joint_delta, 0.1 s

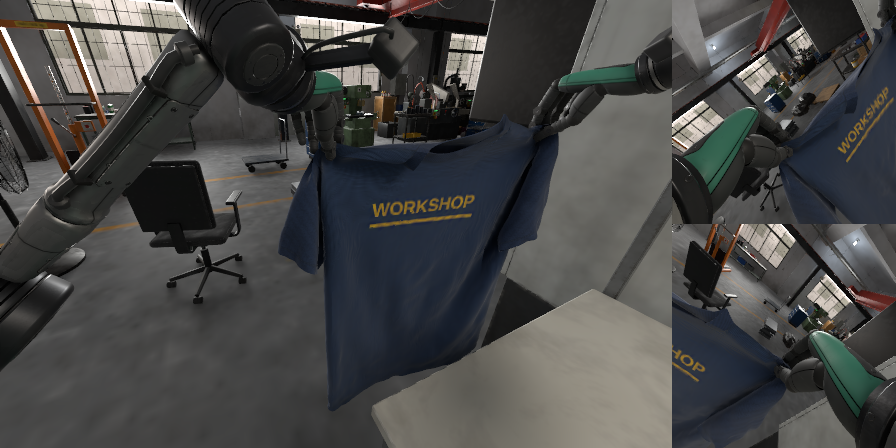R joints 84 37 -9 68 57 -87 -19, 651 -372 446, 38 15 -91, 85 33 41, 0, tips 21 48 122, 17 59 126, 5 39 120, -13 47 122, -28 50 110. L joints 91 23 -48 110 36 -93 48, 543 7 444, 49 -12 -86, -84 21 -50, 0, tips 14 -42 125, 22 -53 126, 5 -51 127, -12 -47 122, -28 -49 109. Torso joints 242. Base. Head 0 20. Camera 152 0 523, 89 0 -46, 0 -100 0

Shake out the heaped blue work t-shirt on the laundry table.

R502508497439507505443500t499526484i502479491m500500499r500501500l500500500 L490460461498466472544501t506461478i497523489m500514492r500499500l500499500 B500500500 E500500
